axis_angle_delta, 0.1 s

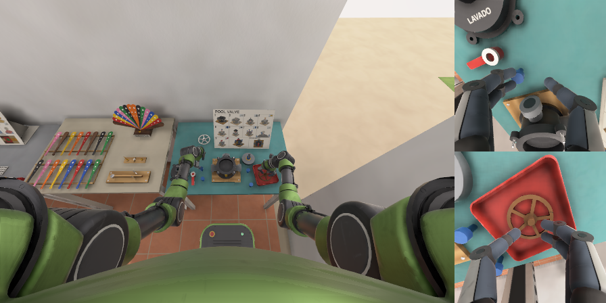R 498 -263 835, 0 -6 -100, -21 -98 6, 32, tips 0 -24 146, 12 25 146, -12 25 147. L 568 182 855, -5 2 -100, 91 -42 -5, 45, tips 0 32 145, 12 -31 146, -12 -31 147. Base. Head 0 60. Camera 102 0 1819, 50 0 -87, 0 -100 0

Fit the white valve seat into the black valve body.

right position: -4.2 -0.1 0.9; rotation: 0.19 -0.05 -0.98 13.5; gripper: 3.1; thumb: 0.0 -0.1 0.0; index: 0.0 -0.2 0.0; middle: 0.0 0.0 0.0
left position: 0.0 0.0 0.0; gripper: 4.5; thumb: 0.0 0.0 0.0; index: 0.0 0.0 0.0; middle: 0.0 0.0 0.0
base: 0.0 0.0 0.0
head: -0.1 0.0
